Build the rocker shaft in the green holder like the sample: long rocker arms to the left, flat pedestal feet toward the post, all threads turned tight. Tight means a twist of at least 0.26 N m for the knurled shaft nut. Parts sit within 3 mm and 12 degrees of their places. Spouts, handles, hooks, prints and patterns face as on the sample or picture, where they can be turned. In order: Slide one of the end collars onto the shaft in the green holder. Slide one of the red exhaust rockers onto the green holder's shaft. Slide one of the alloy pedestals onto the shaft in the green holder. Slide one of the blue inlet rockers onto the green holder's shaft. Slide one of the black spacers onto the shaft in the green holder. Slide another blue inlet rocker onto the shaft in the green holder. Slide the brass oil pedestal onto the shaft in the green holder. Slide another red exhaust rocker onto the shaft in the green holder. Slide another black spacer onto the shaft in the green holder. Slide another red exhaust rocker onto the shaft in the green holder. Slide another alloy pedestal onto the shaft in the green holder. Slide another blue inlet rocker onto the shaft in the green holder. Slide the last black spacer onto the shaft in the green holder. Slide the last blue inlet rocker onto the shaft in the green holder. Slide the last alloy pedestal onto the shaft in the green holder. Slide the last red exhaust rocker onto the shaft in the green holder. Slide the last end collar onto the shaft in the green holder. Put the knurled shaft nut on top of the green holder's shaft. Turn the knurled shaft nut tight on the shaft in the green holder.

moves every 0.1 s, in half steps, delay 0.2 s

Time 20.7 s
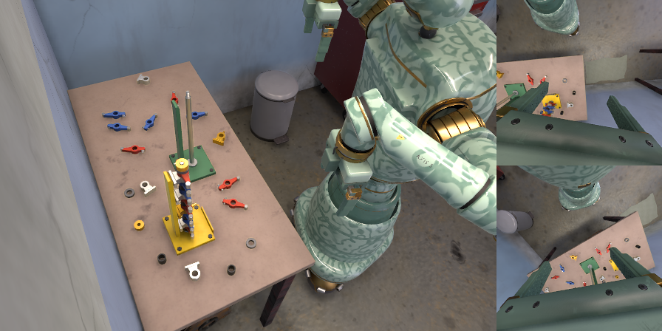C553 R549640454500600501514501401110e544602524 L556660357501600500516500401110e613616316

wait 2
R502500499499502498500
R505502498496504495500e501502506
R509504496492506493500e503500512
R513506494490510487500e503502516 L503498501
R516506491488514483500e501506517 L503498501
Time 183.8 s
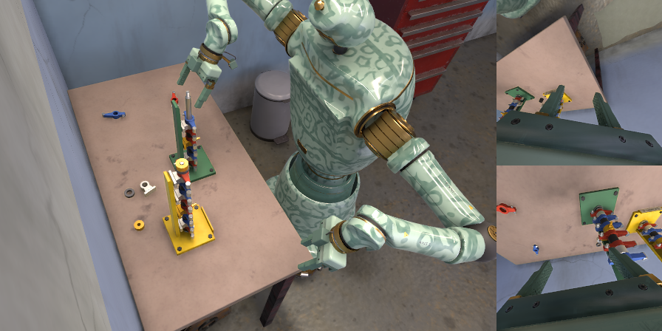C553 R464699469459587472555499417106e487643559 L547712345456589513473500404055e640676339

R484528604506496493500 L426492565500534500500
R497530605505496496500 L420492571500532500500
R507530602504496498500 L421494573499528498500
R515530601504496498500 L423496577497524497500
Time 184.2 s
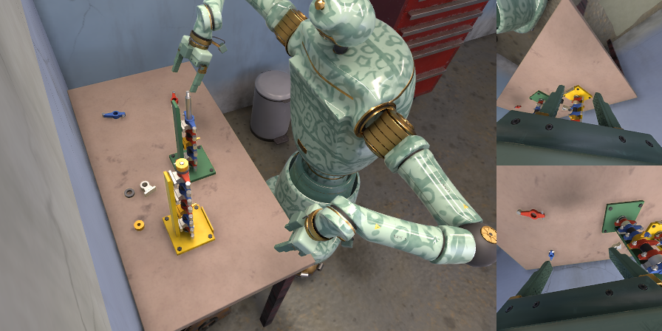C553 R460705491465590474559499419106e501660577 L532710357461589524449500414055e622661330

R518528597 L425498581497522497500
R518524582 L428500583496520495500
R512516560503500501500 L433504585495516494500
R506508532 L437506588493514494500
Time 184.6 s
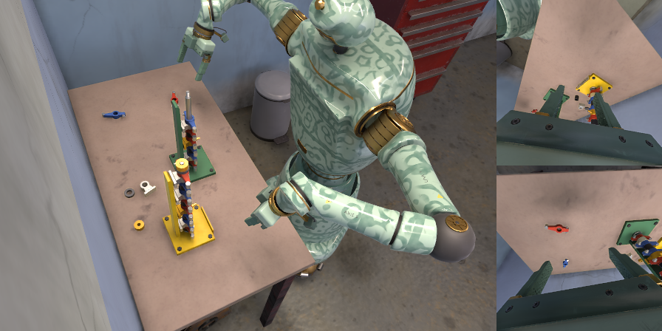C553 R463711512467591474561499421106e521678587 L516710374469591528434500425055e595649329

R503504512502500499500 L440506589492514493500
L442508590492512493500e381470557
L442512590490510492500e384472568
L440518585488508492500e391482578
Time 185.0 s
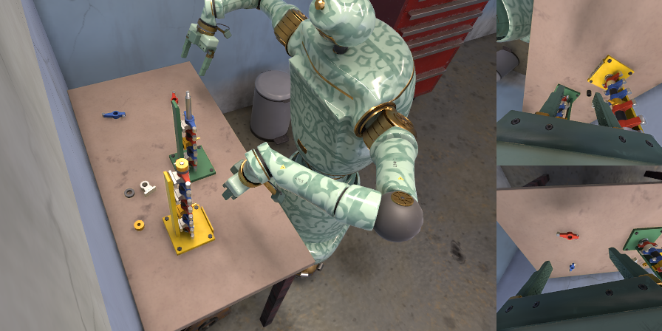C553 R465713518467591474561500421106e525680588 L502712392478594526426501433055e568641338

L436524577487506491500
L429536561487506491500
L423546544486504489500
L420558521486502489500
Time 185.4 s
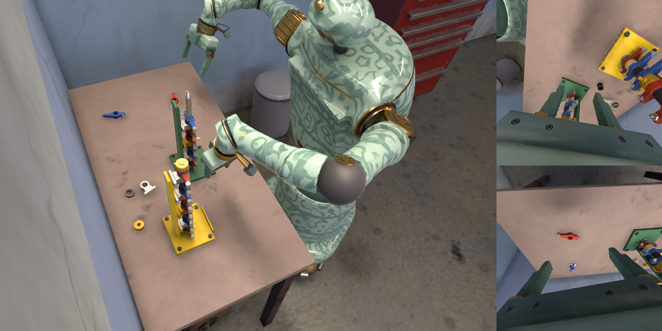C553 R465713518467591475561500421106e525680588 L489717409486597518421501438055e545641356

L419564500484500490500
L422566478485498491500
L430564466486496493500
L445554466489496494500
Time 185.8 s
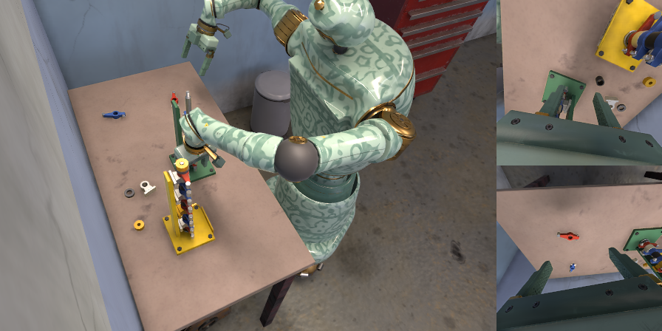C553 R465713518467591475561500421106e525680588 L472730413496600508420501440055e530653373

L460540470492496497500
L480520481496496500500
L493506490
hold
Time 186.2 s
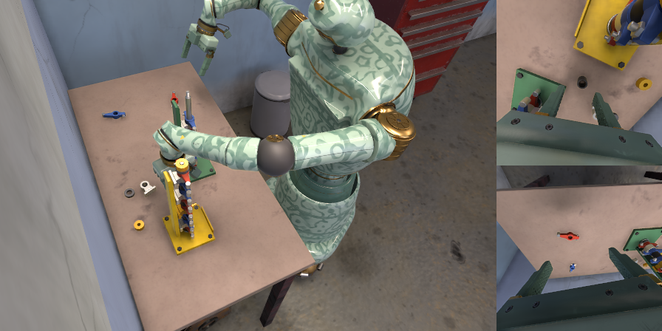C553 R464713518467591475561500421106e525680588 L461741407500600501422501438055e525664382

hold
hold
L501498497
hold
L501498497
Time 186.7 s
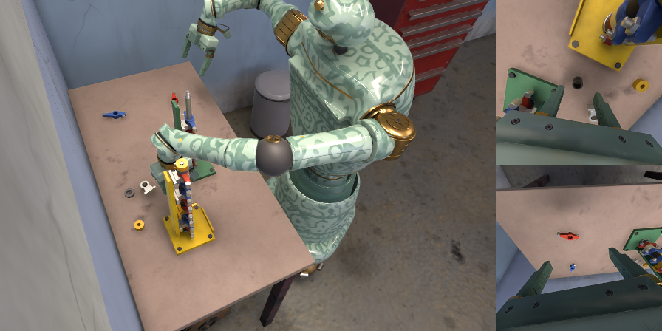C553 R465713518467591475561500421106e525680588 L460741406500600501422500437055e525664382

hold
hold
hold
L505526502497500499495
L508554503e496526511
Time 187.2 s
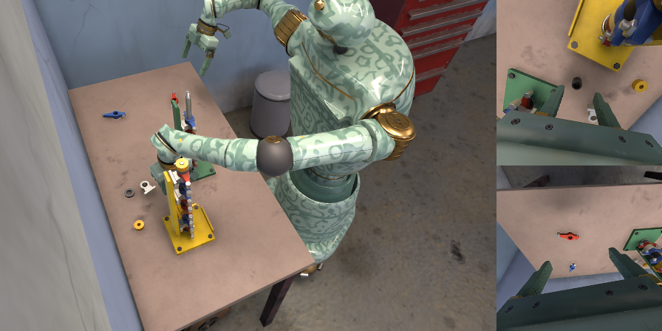C553 R465713518467591475561500421106e525680588 L460741406500600501422500437055e525664382

L506562504e497532512
L503550501
L503530501
L500510500
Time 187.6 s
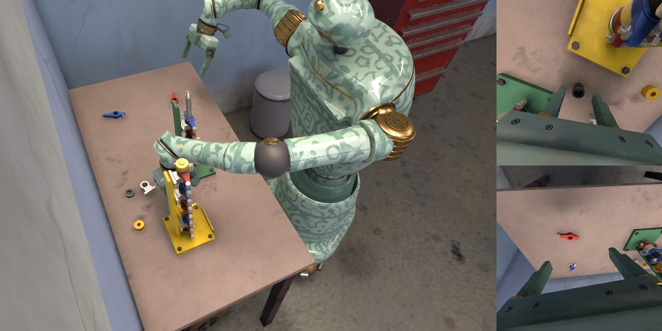C553 R464713518467591475561500421106e525681588 L461751406501600500422500437050e525671384

hold
hold
hold
hold
L500500500
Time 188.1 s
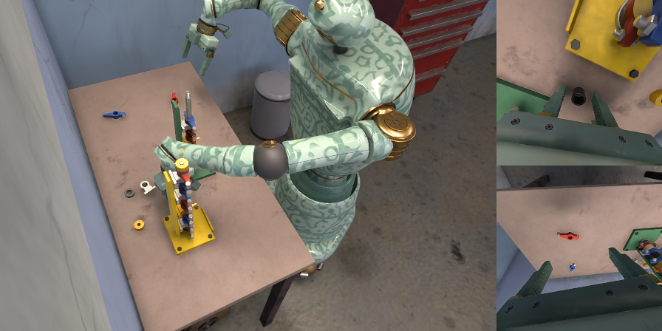C553 R465713518467591475561500421106e525681588 L461754406500600500422500438050e525672384

L501500502
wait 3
L500498500500500500460
L500498500500500500460
L502500499500500500460
